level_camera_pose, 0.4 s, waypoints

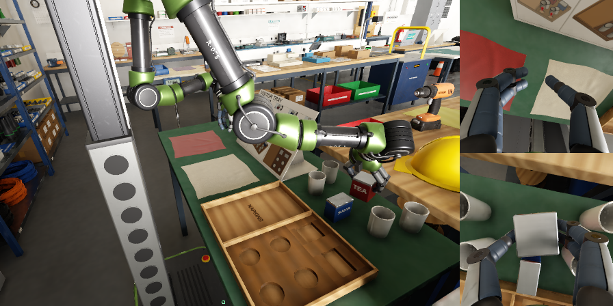R 414 475 652, 32 91 26, 64 -1 -77, 54, tips 0 -35 145, 12 36 146, -12 36 146. L -35 451 1094, 0 100 0, 55 0 -83, 27, tips 0 23 146, 12 -21 147, -12 -21 147. Base. Camera 579, -2 47 88, 100 4 0
R603619413532591526564499423054t500500500i500500500m500500500 L491613524500600500555500417027t500500500i500500500m500500500 B500500500

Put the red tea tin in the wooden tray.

R588604406542588521552496415039t500526493i500478495m500478495 L491613524500600501555501416028
